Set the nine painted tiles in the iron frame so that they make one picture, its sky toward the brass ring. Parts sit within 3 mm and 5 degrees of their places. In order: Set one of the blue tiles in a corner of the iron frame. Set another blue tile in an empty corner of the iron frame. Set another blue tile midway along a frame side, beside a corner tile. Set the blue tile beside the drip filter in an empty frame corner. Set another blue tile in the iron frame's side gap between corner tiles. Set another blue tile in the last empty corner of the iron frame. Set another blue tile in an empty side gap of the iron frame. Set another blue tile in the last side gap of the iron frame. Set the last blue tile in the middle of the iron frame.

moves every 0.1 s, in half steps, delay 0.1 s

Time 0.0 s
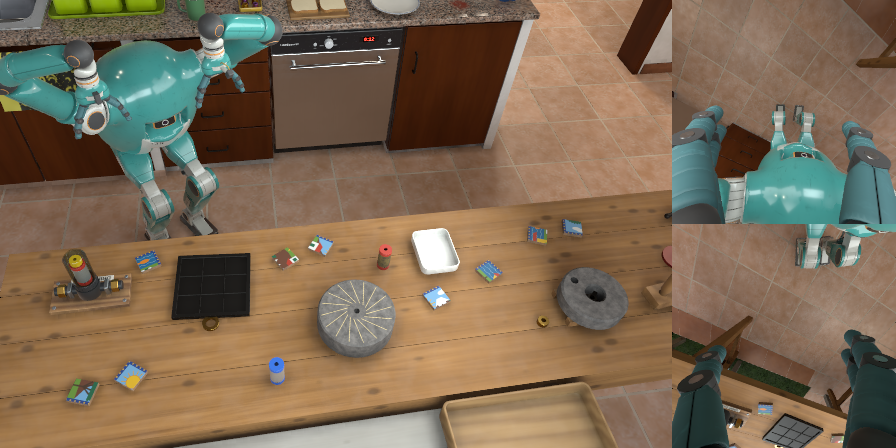C550 R343783577501600500577499564126t500425646i512574647m488574647e276756590 L423783617499600499423499437126t500575645i512426647m488426647e457761672

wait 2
R500502500
Re497494499 L500502500e504494503
Re495488498 Le505490504
Re494486497 Le506488506
Re494484497 Le506488506
Re492482498 L502502499e506484506
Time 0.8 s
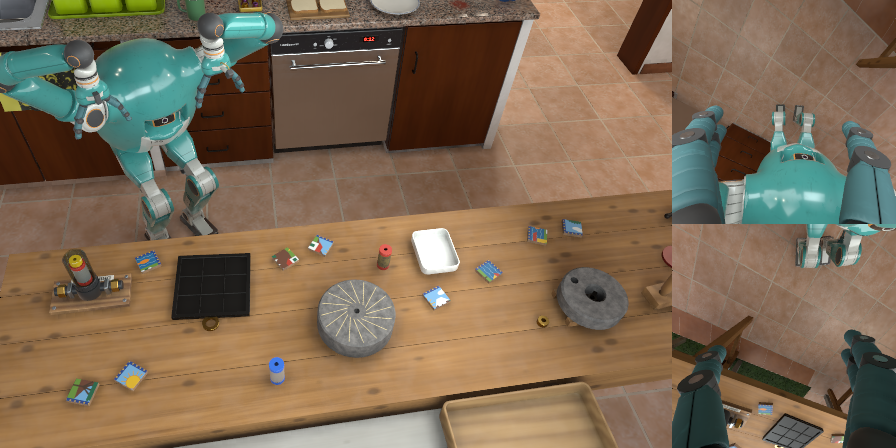C550 R343783577501600500577499564126t500425646i512574647m488574647e275753590 L423783617499600499423499436126t500575645i512426647m488426647e457759673

Re492478498 Le506482506
R500502500e491476496 Le507480508
Re491476496 Le507478508
Re489474497 L500502500e507478508
Re491472496 Le507476508
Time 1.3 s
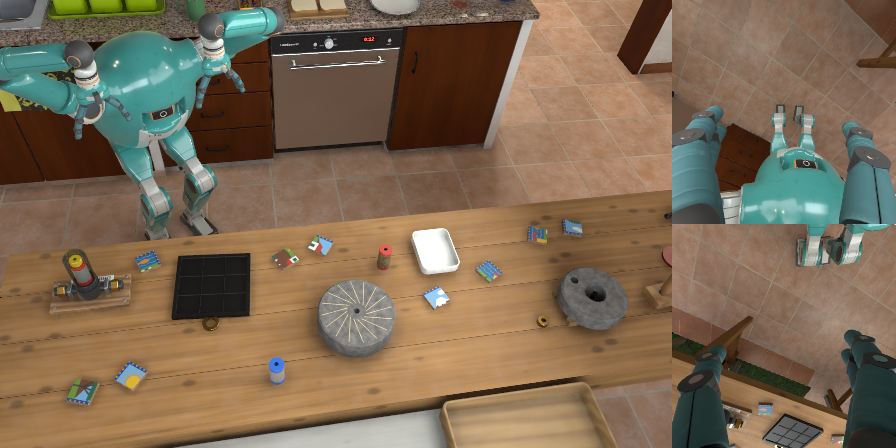C550 R343784577501600500577499564126t500425646i512574647m488574647e272747589 L423783617499600500423499436126t500575645i512426647m488426647e459753675

Re491470496 Le507474508
Re492468498 Le507474508
R500502500e492468498 Le507474508
Re492468498 Le506474506
Re495466498 Le506474506
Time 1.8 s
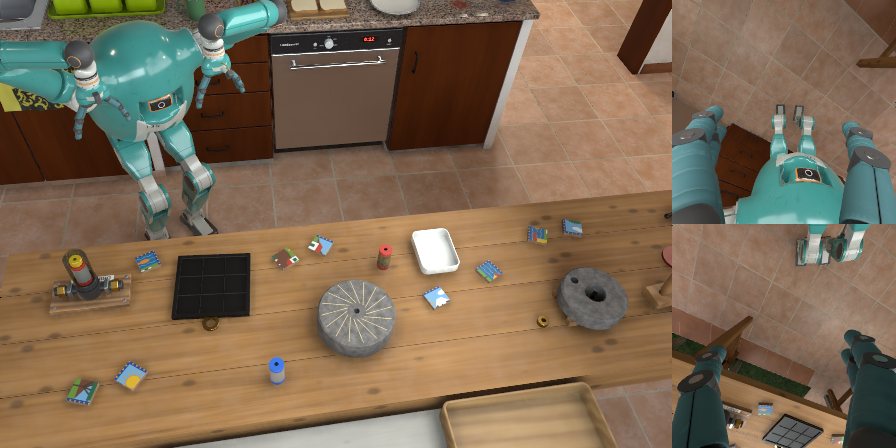C550 R343784577501600500577499564126t500425646i512574647m488574647e271740588 L423784617499600500423499436126t500575645i512426647m488426647e460747677

Re495464498 Le504472507
Re496462500 L500502500e504470507
Re497460502 Le504470507
Re497460502 Le504470507
Re499458503 L501500502e501470506
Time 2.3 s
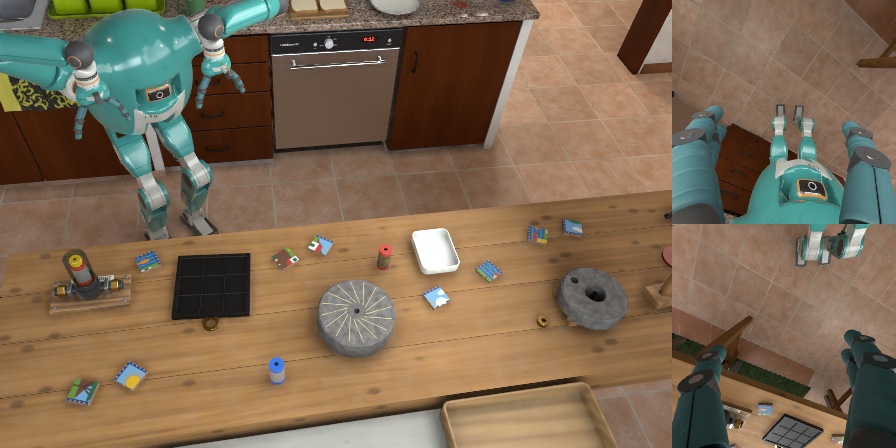C550 R343784577501600500577499564126t500425646i512574647m488574647e269727588 L423784617499600499423499436126t500575645i512426647m488426647e462738679

Re500456504 Le499468507
R498500501e501454506 Le498468505
Re504450507 Le497466506
Re507454508 Le496470505
R500498500e506464506 L500498500e496476505
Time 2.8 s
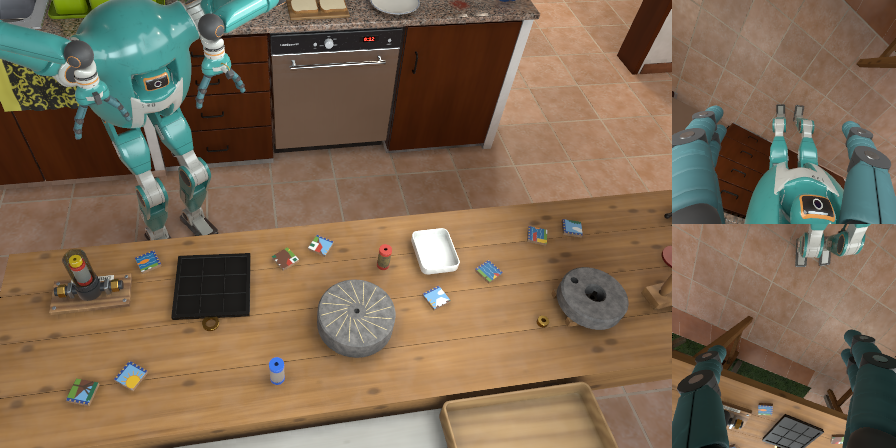C550 R343784577500600500577500564126t500425646i512574647m488574647e270714590 L423783617499600499423499436126t500575645i512426647m488426647e461729680

Re505474504 Le497484504
Re503478505
hold
R500496500e500488504 Le497490504
Re500492504
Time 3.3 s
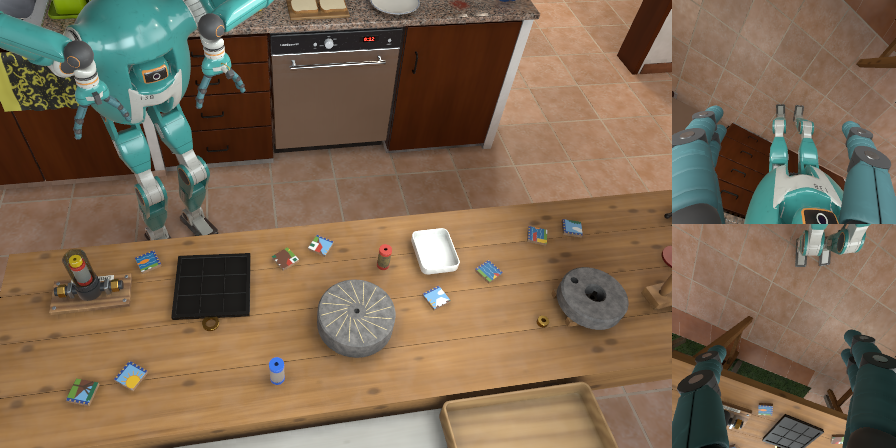C550 R343784577500600500577499564126t500425646i512574647m488574647e271709591 L423784617499600500423499436126t500575645i512426647m488426647e460726681

hold
hold
hold
hold
hold
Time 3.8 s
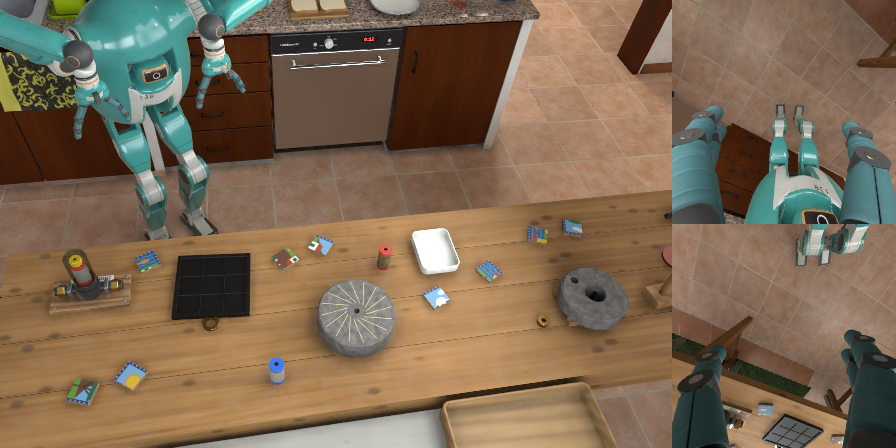C550 R343783577501600500577499564126t500425646i512574647m488574647e272709592 L423784617499600500423499436126t500575645i512426647m488426647e460725681

hold
R498498497499498498500
R496494489500494496500
R492490482499490494500e480510497
R488488475498488492500e475510500
R487488468499486489500e470518499
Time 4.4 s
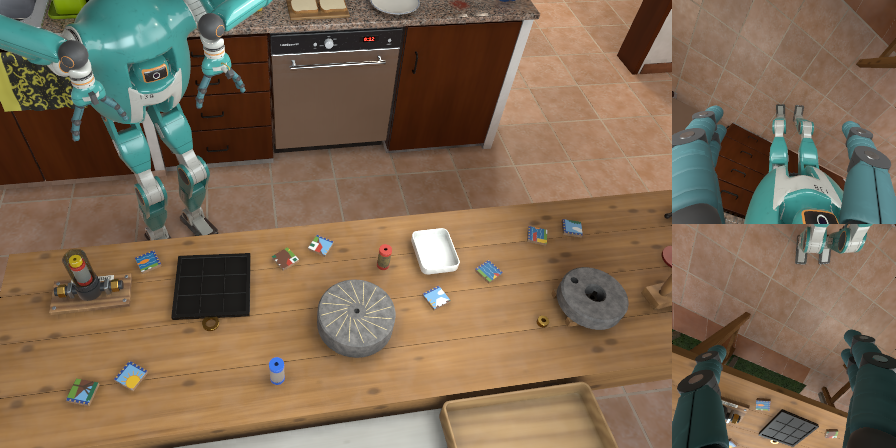C550 R342782573505600499573497568126t500425646i512574647m488574647e267711591 L423783617499600499423499436126t500575645i512426647m488426647e460725681

R484490463499482489500e465528494
R481490458498476488500e460536490 L500498500
R480492456497472486500e459540488
R480496456497470486500e462546485
R483504457496466484500e464554481
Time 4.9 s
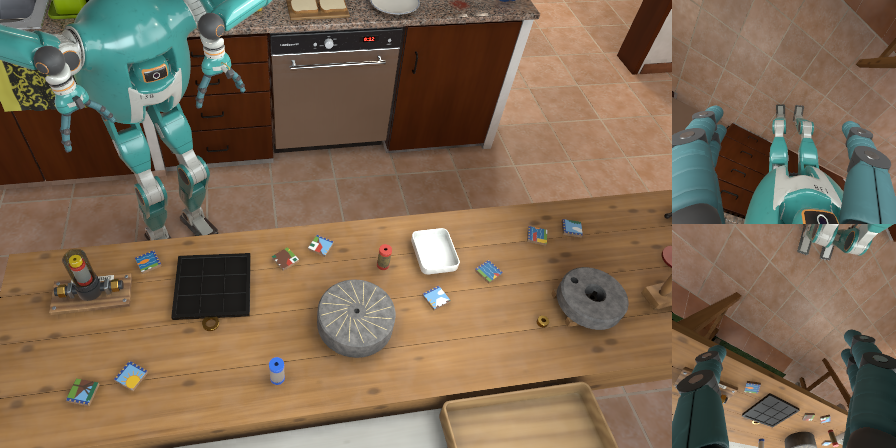C550 R337780562518598500554490583126t500425646i512574647m488574647e257721588 L423783617499600499423499436126t500575645i512426647m488426647e460725681

R487510457494460485500e469558476
R493518458494456485500e478564469
R501524461494452485500e487568464
R511532466492446486500
R523536471491442489500e512566456
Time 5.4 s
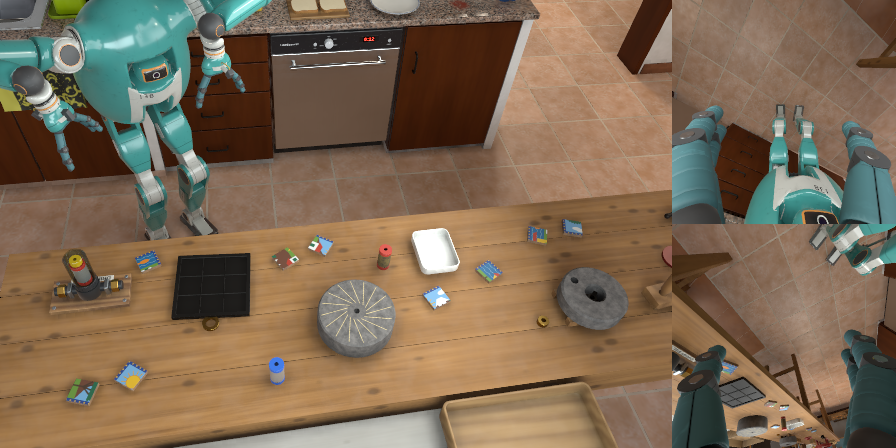C550 R337785551531595506512490599126t500425646i512574647m488574647e252739579 L423783617499600499423499436126t500575645i512426647m488426647e460725681

R534540479491438489500e525572450
R549540484489432488500e538564449
R554542491488430491500e551550451
R564540499484428493500e561544453
R571534504483426494500e569534455
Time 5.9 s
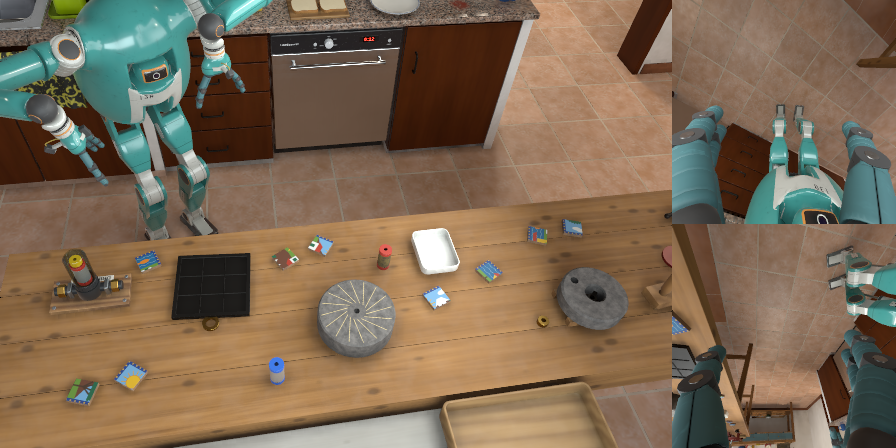C550 R350796548532593517451501587126t500425646i512574647m488574647e263755566 L423783617499600500423499436126t500575645i512426647m488426647e460725681

R574532509482426496500e580522458
R574530514481426499500e583514463
R571522518481426499500e582504471
R567516518480428502500e583494477
R564508517479432503500e580486483
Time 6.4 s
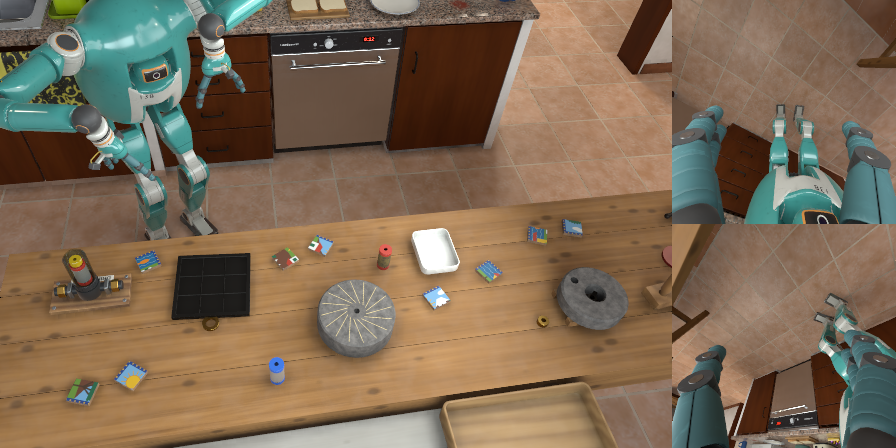C550 R369803551519596519407512533126t500425646i512574647m488574647e286758557 L423783617499600499423499436126t500575645i512426647m488426647e460725681

R558506518480436504500e578482489
R550504516481442506500e568478494
R544500512481448506500e565478498
R538498511483454507500e556478501
R533496509485460506500e548476503
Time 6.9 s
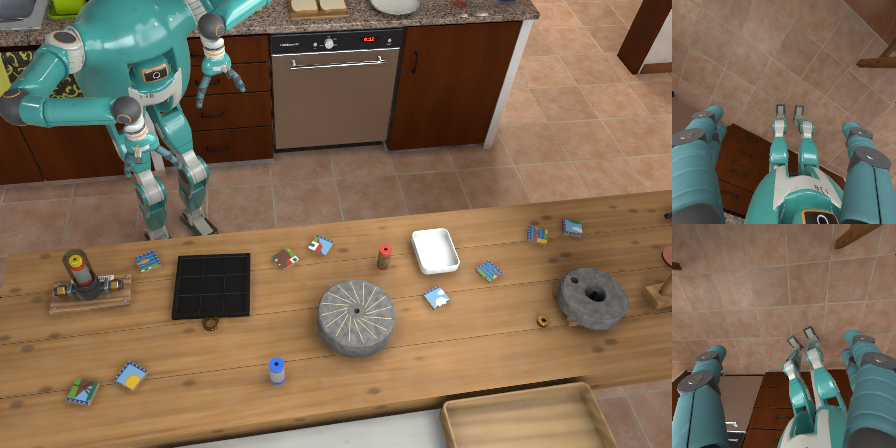C550 R382804555506599509402507479126t500425646i512574647m488574647e304752555 L423783617499600500423499436126t500575645i512426647m488426647e460725681

R525496504487468505500e541480504
R518496504490474506500e532484505
R511496503491482505500e525486504
R508498502495490503500
hold
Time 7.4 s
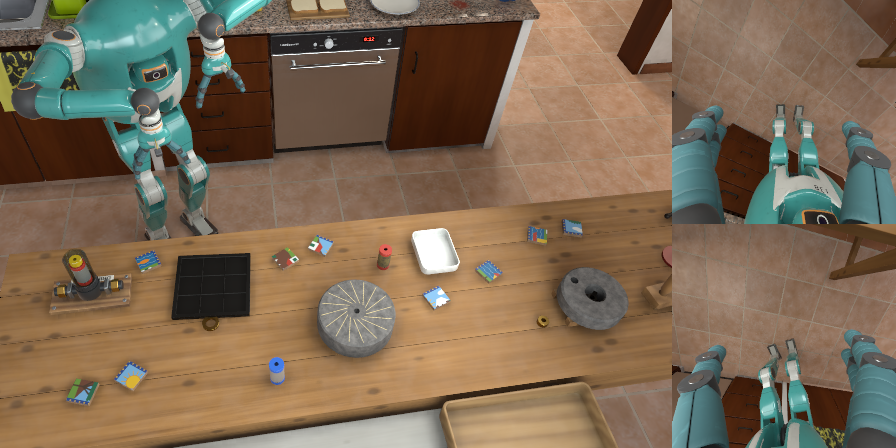C550 R387803556500600500409500459126t500425646i512574647m488574647e312748556 L423783617499600499423499436126t500575645i512426647m488426647e460725681

hold
hold
R514500504t500507500i500494500m500494500 L514506492500506500500t500493500i500507500m500507500
R533500509t500512500i500488500m500488500 L530516483502516499500t500488500i500512500m500512500
R558500514t500511500i500489500m500489500 L551528469502530499500t500489500i500511500m500511500
R577498519t500509499i500490499m500490499 L568534458500544500500t500491500i500511500m500511500
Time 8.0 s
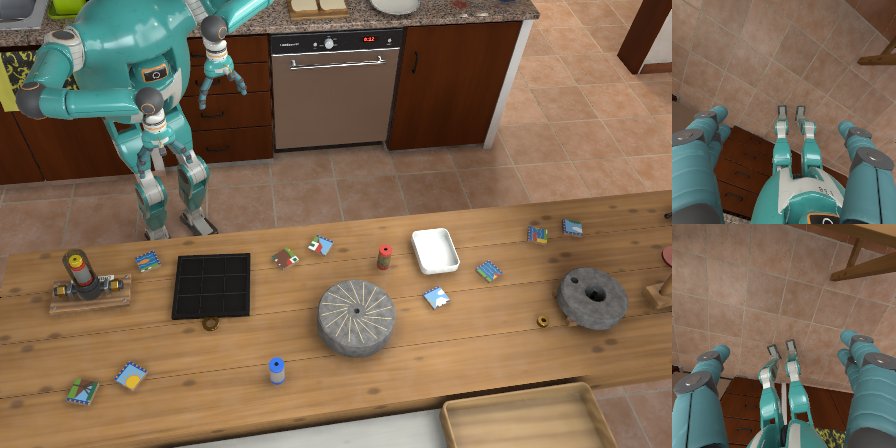C550 R392803557500600500409500458113t500434646i512564647m488564647e319749557 L427785614500600500418500443113t500566646i512436647m488436647e461729679

R588500522t500507500i500489500m500489500 L578540455500556500500t500493500i500511500m500511500
R588500522t500506500i500489500m500489500 L579540454499564498500t500494500i500511500m500511500
R577500519t500506500i500489500m500489500 L577540453499568498500t500494500i500511500m500511500
R562500516t500506500i500496500m500496500 L575538454500568500500t500494500i500504500m500504500e498534471
R545500511t500507500i500496500m500496500 L575538454500566500500t500493500i500504500m500504500e494534469
